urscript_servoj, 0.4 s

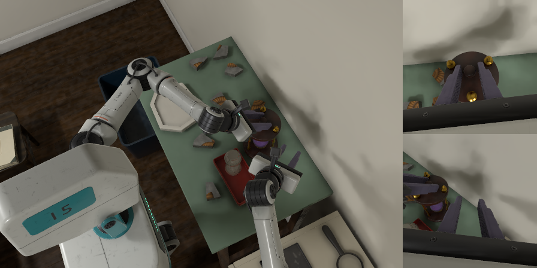R joints 73 21 -57 105 -131 79 36, 579 29 270, 64 45 -63, 58 -82 0, 34. L joints 78 45 -75 116 -138 86 72, 583 192 188, 71 6 -70, 8 -100 0, 35. Torso joints 359. Base. Camera 235 -337 1370, 11 43 -89, 91 -40 -8
servoj([1.2782, 0.3717, -0.9942, 1.8367, -2.2950, 1.3720, 0.6293]) # right
rq_move(186) # right
servoj([1.3651, 0.7904, -1.3079, 2.0325, -2.4095, 1.4985, 1.2583]) # left
rq_move(186) # left
set_torso([0.359])
set_base([0.000, 0.000, 0.0000])

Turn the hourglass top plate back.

servoj([1.2783, 0.3715, -0.9943, 1.8357, -2.2951, 1.3715, 0.6286]) # right
rq_move(255) # left
